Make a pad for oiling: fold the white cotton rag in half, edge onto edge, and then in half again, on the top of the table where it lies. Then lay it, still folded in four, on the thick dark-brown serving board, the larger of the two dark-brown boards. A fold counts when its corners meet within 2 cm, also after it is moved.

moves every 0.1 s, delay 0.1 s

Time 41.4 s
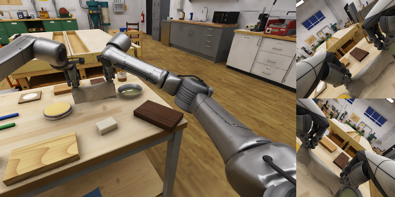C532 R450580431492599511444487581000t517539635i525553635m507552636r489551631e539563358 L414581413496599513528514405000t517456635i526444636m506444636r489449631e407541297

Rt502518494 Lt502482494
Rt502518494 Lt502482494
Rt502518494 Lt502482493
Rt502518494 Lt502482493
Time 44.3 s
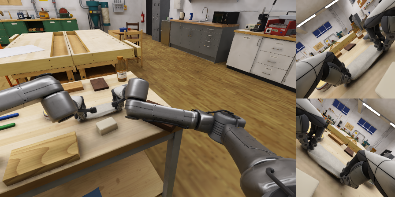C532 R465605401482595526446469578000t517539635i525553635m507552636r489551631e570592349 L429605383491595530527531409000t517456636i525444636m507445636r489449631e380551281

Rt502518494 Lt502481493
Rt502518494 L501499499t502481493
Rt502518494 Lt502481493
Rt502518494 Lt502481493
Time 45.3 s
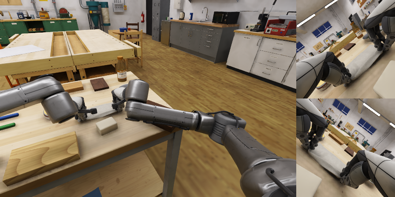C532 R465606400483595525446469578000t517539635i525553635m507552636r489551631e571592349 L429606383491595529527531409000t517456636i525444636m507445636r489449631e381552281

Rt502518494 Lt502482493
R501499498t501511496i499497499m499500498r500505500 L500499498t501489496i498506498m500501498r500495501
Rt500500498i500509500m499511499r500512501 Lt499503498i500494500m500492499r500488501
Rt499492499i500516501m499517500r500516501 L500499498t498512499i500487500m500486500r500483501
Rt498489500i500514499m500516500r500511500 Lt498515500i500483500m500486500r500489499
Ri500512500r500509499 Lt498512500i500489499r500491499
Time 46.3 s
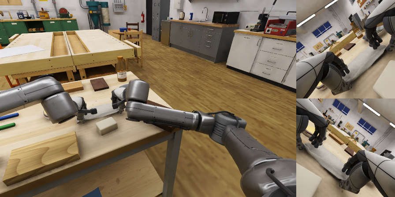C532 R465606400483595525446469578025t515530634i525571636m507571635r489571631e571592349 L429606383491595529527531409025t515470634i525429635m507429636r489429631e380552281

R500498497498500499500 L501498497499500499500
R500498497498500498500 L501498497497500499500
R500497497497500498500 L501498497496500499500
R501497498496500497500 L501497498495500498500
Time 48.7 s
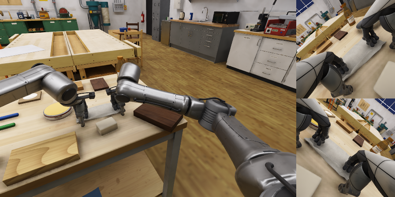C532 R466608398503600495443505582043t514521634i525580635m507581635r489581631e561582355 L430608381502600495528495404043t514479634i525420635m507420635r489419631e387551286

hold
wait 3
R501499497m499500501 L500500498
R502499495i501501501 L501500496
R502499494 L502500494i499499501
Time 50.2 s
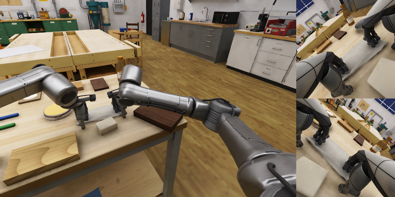C532 R468608394503600496443505582043t514521634i525580635m507581635r489581631e565582354 L431608377502600495528495404043t514479634i524420635m507419635r489419631e385550285

hold
R500495499t500498500i500502500m500502500r500502500 L500495499t500501500i501499500m500499500r500499500
R500491499t499495500i500506500m500506500r500505500 L500491499t499505500i501495500m500494500r500495500
R500490498t499491500i500509501m500509500r500509500 L500490498t499508500i500491501m500491500r500492500
R500492498t498489500i500511501m500510500r500510500 L500491498t498510500i500489501m500490500r500489500
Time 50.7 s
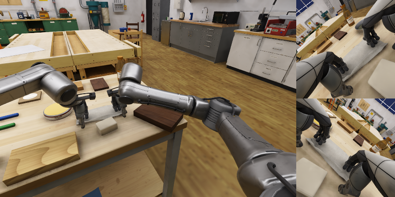C532 R469606393503600496443505582053t513517634i525586635m507586635r489586632e565581354 L432606377502600495528495404052t513483634i525415635m507414635r489415631e385549285

R499492500t498489500i500511500m500510500r500511500 L499491500t498511500i500489500m500490500r500489500
R499491503501501500500t498489500i500511500m500511500r500511500 L497491502501499500500t498511500i500489500m500490500r500489500
R498493505t498489500i500511500m500511500r500511500 L496494503501498501500t498511499i500489499m500489500r500489500
R498496505501501500500t498489500i500511500m500511500r500511500 L496497504501498501500t498511499i500489500m500489500r500489500
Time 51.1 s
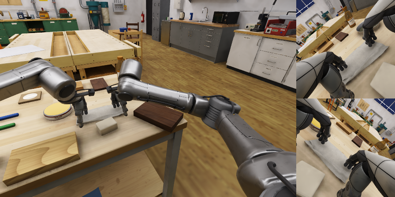C532 R468603395503600496444505583081t511503634i525600636m507600636r489600632e564579355 L431603378501600496529496405079t511496634i525401636m507401636r489400631e386547285

R498498506501502501500t498489500i499508500m500511500r500511500 L496499505501498500500t499509500i500492500m500491500r500491500
R498499506501502501500t499492499i499507499m500509500r500509500 L495499505501498500500t499506500r500495500
R498500506501502500500i500504499 L495500505
R498500506501502500500 L496500505501499500500
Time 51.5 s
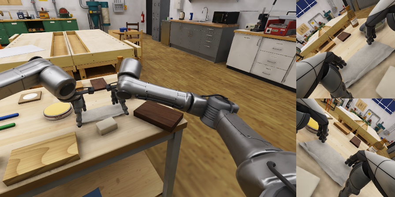C532 R467603398502600497446503584103t509491633i525610635m507611636r489612632e562579355 L429603381501600497532496405096t509505634i525393636m507393636r489392631e387547286

R498500506501502501500 L495500505501498500500
R498500506i500501500 L495499504502498501500
R498500506501501500500 L496499504502498501500
R498499506501502500500 L495500505501498500500
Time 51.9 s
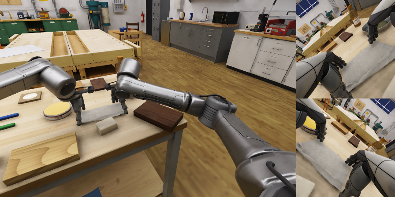C532 R466603401501600498448502585104t509491633i525612635m507612636r489612632e561579355 L427603384500600499534498406097t509506634i525393636m507392636r489392631e388547286

R497499506501502501500 L495500505501498500500
R497499507502502501500 L496500505501498500500
R498499507 L496499505501498501500
R498500506501502501500 L496499505501498501500
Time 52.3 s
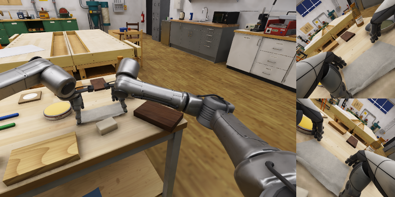C532 R466603405500600500450501587104t509491633i525612635m507612636r489612632e559579355 L425603387500600499537499407097t509506634i525393636m507392636r489392631e389548287

R498500504 L496500503
R499499503501501500500 L497500502501499500500
hold
hold
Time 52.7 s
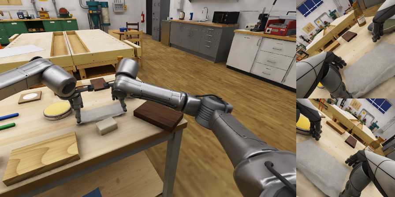C532 R465604407500600500452500588104t509491633i525612635m507612636r489612632e558579355 L424604388500600500539500408097t509506634i525393636m507392636r489392631e390548288

hold
R500502499 L499502498
R499505499 L499505499
R499508499 L500508499
R500509499499500500500 L500509499
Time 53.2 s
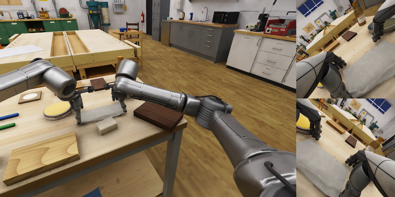C532 R465605407500600501452499588104t509491633i525612635m507612636r489612632e558580355 L424605388500600500539500408097t509506634i525393636m507392636r489392631e390548288

R500508499 L500508499
R500506499 L500506499
R500504498 L500503498
hold
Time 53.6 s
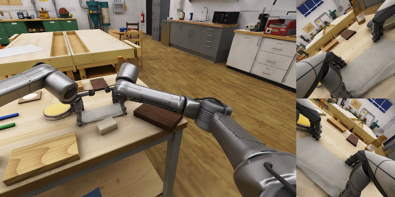C532 R465609407500600500452500588104t509491633i525612635m507612636r489612632e558582355 L424609388500600500539500408097t509506634i525393636m507392636r489392631e390550288

R500500499
Rm500499500 Lt500497501i500501500m500501500r500503500
Rt501503501i500496501m499498500r500499500 Lt500492501i500503501m500502500r500505500
R500499498t501507501i500493501m499495500r500496500 L500500498t500487502i499506501m500504500
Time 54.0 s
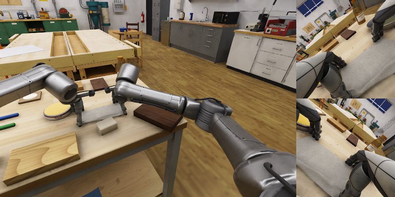C532 R465609407500600500452500588104t509491633i525611635m507612635r489612632e558582355 L424609388500600501539501408093t510503635i525394636m507393635r489395631e390550288

R501499496m500492500r500492500 L501500497t500487501i499507501
R502499496i500496500m500489500r500490500 L501499496499500500500t499490500m500504500r500502500e501507500
R502499496t500502499i500497499m500495500r500496500 L501500496t499491500i500504500m500503500e501505500
R501499496t500502499i500497499m500496500r500497500 L501500496t499494500i500503500m500504500r500503500e500502499
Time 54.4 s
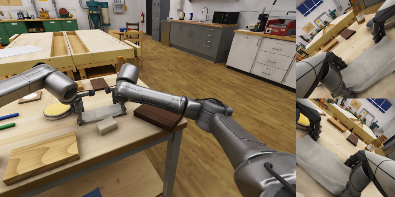C532 R465608406500600500452500588089t510498634i525603636m506603635r489603632e559582355 L424608387500600500539500408077t511492636i524400637m507397635r489398631e390551288

R501500496t501503500i500497500 L501500497t499494500i500504500m500504500r500503500
R501500496t500505501i500497501m500495501r500495500 Lt499494499i500504500m500504500r500504500
R501499497t500511501i500493501m500493500r500493500 Lt499495499
R501499498t500512500 Lt499494499i500504500m500503500r500503500
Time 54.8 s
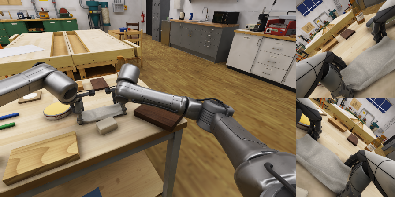C532 R466608405500600500452500588082t511502634i525600636m507602635r489600632e560583355 L424608387500600499539500408069t512488635i524404637m507401635r489401631e389551288

R500500498t500509500i500495500m500495500 Lt499498499i500504499m500504500r500505500
Rt500505500i500496500m500496500r500496500 Lt499500499m500504500r500506500
Rt499502500m500495500r500494500 Lt499501499i500504499m500505500r500507500
Rt499500499m500496500r500494500 Li501503500m500505500r500507500
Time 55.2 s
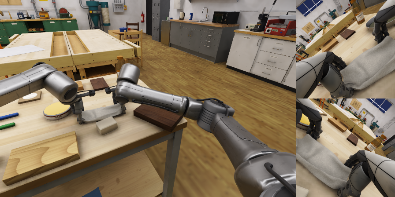C532 R466608405500600500452500588067t512511635i525594636m506595635r489594632e560583355 L424608387500600500539500408063t513485634i524407636m507405635r489407631e389551288

Rr500496500 Lr500506500
Ri500497499m500498500r500497500 Li500502500m500504500r500504500
Rm500498500r500497500 Lr500503500
Rm500497500r500497500 Lm500502500
Rt500501500i500498500r500497500 Li500502500m500502500
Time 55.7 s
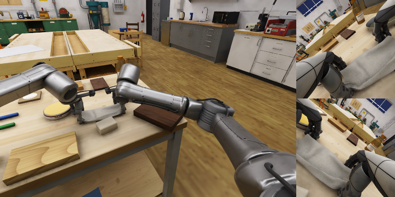C532 R466608405500600500452500588064t512511634i525591635m506591635r489586632e560583355 L424608387500600500539500408060t513486634i525410636m507410635r489415631e389550288

Rm500497500 Lr500501500
R500499499498500498500 L499499499498500499500
R499498500495500497500m500497500r500498500 L499498500495500497500r500501500
R499497501493500496500 L499497500493500496500m500501500
R499497501493500496500t500501500i500499500 L499497500492500497500r500501500
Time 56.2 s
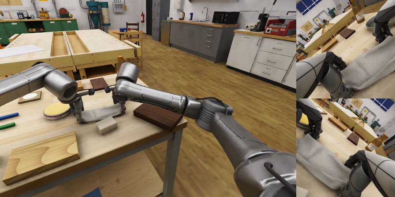C532 R466608405502600497452504588061t512512634i525590635m506589635r489585632e558581355 L424608387501600497539496408059t513486634i525410636m507411635r489416631e390551289

R499497500493500496500 L499497501492500497500
R499497500493500496500m500499500 L500497501493500497500
R499497501493500496500t500498500i500501500m500503500r500508500e486488503 L500498500493500497500
R499497501493500496500t499495500i500505500m500507500r500511500 L499497500493500497500t500503500i500499500m500498500r500492500
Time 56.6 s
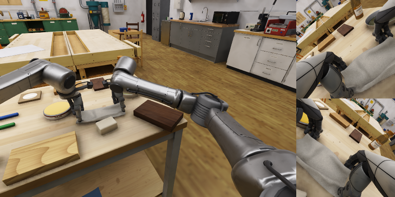C532 R466607405508599486452516586060t512513634i525590635m506587635r489583632e553577356 L424607387506599485538484409058t513486634i525411636m507412635r489417631e395551291

R499498500495500497500t499492500i500509500m500510500r500513500 L499498500495500498500t499506500i500495500m500494500r500489500
Rt498490500i500514500m500511500r500511499 Lt499509500i500490500m500491500r500487500
Rt499493500i500515500m500509501 Lt498510500i500486499m500490500r500489500
Ri500513499m500507500 Li500485499
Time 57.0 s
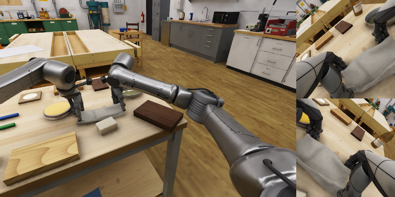C532 R466606405511597479453524585077t511503634i525596636m506598635r489599631e550574357 L424606388509597478537476410071t511493634i525406636m507405635r489404632e398551294

Ri500510499m500505500 Li500488499m500496500
Rr500501500 Lm500497500
Li501494499m500499500
R500502499i500504499 Li501496499
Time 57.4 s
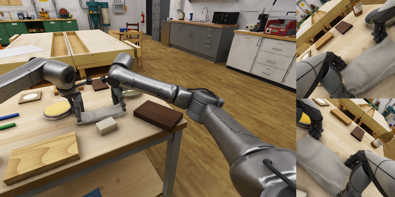C532 R466606406511597479453523585086t511501634i525604635m506603635r489601631e550574358 L424606388509597479537477410085t511499634i525396635m507399635r489399632e398551294

Ri500503499m500501500 Lt502489500i500497499
Ri500502499 Lt502487501
Ri501500500m500500501 Lt502488501
Ri500499500m500500501 Lt502488500m500499500
Rm500499501 Lt502488500
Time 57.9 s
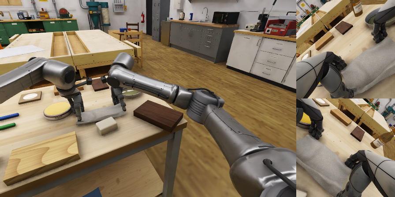C532 R466606405511597480453523585086t511501634i525605635m506602635r489601631e550574358 L424606388509597479537477410073t512487635i525396635m507400635r489399632e398551294

Ri500498500 Lt502489500
R500502499i500497500 Lt502490500
Lt502490499
Rm500499501 Lt502490499
